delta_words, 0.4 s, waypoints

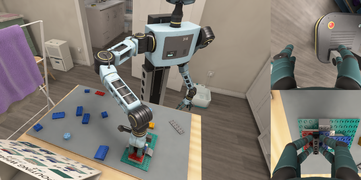R 27 615 347, 0 100 1, 34 -1 94, 13, tips 18 -14 130, 19 15 130, -19 14 131, -19 -15 130. L 499 1030 1006, -16 98 -6, -92 -17 -35, 112, tips 19 66 131, 19 -66 131, -19 -66 131, -19 66 131. Base. Camera 1499, 2 62 78, 100 -3 0

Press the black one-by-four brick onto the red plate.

R up 6 tipaway 0 open 14t500492500i500506500m500507500r500492500 L right 0 tipaway 0i500500500m500500500r500500500 B500500500
